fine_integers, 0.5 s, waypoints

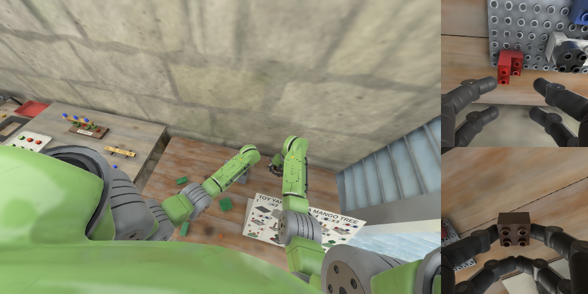R 489 -197 135, 0 0 -100, -40 -92 0, 25, tips 18 -20 146, 18 21 146, -18 6 141, -18 -4 140. L 535 -24 80, 36 2 -93, -4 100 1, 38, tips 18 27 146, 18 -26 147, -18 -25 146, -18 25 146. Base. Camera 101 16 894, 51 14 -85, 25 -97 0
48890,-19684,13481,-30712,6406,15,2477,1836,-2002,14574,1842,2075,14590,-1842,633,14075,-1842,-379,14028,53532,-2373,8016,-556,27712,207,3788,1809,2739,14637,1842,-2649,14669,-1842,-2526,14612,-1842,2511,14613,0,0,0

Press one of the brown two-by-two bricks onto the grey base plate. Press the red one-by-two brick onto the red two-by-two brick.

47032,-14078,11448,-31105,4639,1619,1034,1836,815,13268,1842,-1774,12566,-1842,-1365,12834,-1842,1535,12919,45928,10159,8225,-7901,26887,1411,5380,1808,3476,14616,1842,-3509,14648,-1842,-3471,14624,-1842,3461,14626,-3,3,0
